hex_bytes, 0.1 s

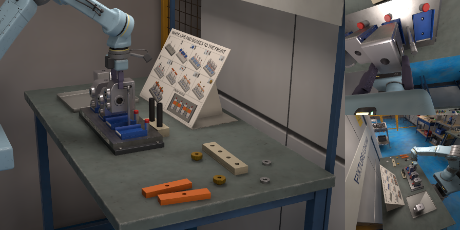R -166 525 1766, 0 100 -1, 41 -1 -91, 51. Base. Camera 707, 0 33 94, 100 0 0

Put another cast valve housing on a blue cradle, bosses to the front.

8008008008008008006EE800800800
